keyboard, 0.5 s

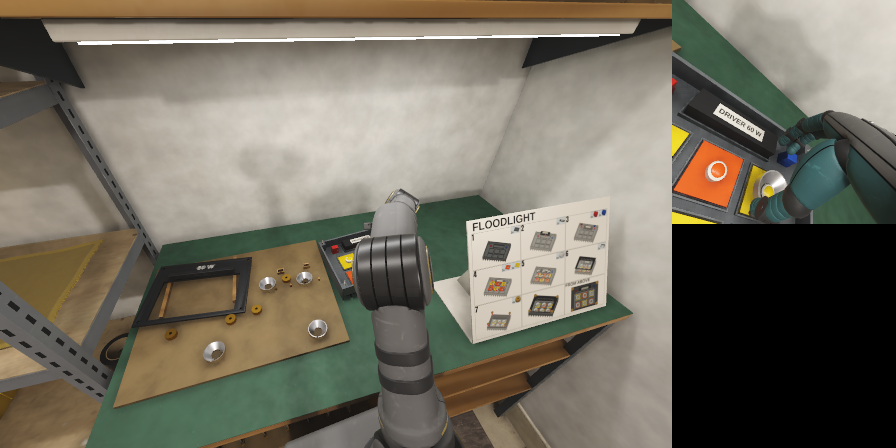R 137 527 606, 2 100 0, -7 0 100, 60, tips 12 3 104, 19 76 105, 4 75 105. Base. Camera 618, 0 62 79, 100 0 0

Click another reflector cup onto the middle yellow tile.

> a134 r5 s27 q15 z8 index -1 -2 0 middle -1 -1 0
